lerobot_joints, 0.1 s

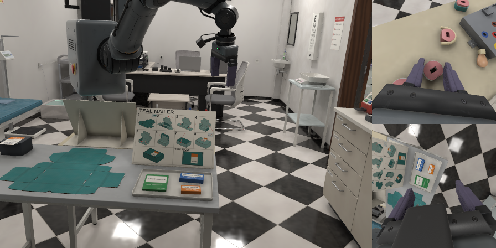R joints 5 126 14 124 -66 42 140, 374 -359 517, 12 19 -97, 2 -98 -19, 94. L joints 14 82 -102 71 39 -7 -66, 252 725 26, 66 26 -71, 36 -93 0, 43. Torso joints 557. Base. Camera -249 -1339 681, 43 86 -28, 90 -43 4
{"right_j1.pos": 4.7, "right_j2.pos": 125.7, "right_j3.pos": 13.6, "right_j4.pos": 123.6, "right_j5.pos": -65.8, "right_j6.pos": 42.2, "right_j7.pos": 139.8, "right_grip.pos": 100, "left_j1.pos": 13.8, "left_j2.pos": 82.1, "left_j3.pos": -102.1, "left_j4.pos": 71.2, "left_j5.pos": 39.5, "left_j6.pos": -7.5, "left_j7.pos": -65.9, "left_grip.pos": 45, "t1.pos": 556.6, "forward.pos": 0.0, "left.pos": 0.0, "turn_left.pos": 0.0}

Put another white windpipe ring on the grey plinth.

{"right_j1.pos": 4.7, "right_j2.pos": 125.8, "right_j3.pos": 13.6, "right_j4.pos": 123.5, "right_j5.pos": -65.8, "right_j6.pos": 42.2, "right_j7.pos": 139.8, "right_grip.pos": 100, "left_j1.pos": 16.2, "left_j2.pos": 87.4, "left_j3.pos": -100.3, "left_j4.pos": 78.8, "left_j5.pos": 36.1, "left_j6.pos": -8.0, "left_j7.pos": -68.8, "left_grip.pos": 35, "t1.pos": 556.7, "forward.pos": 0.0, "left.pos": 0.0, "turn_left.pos": 0.0}
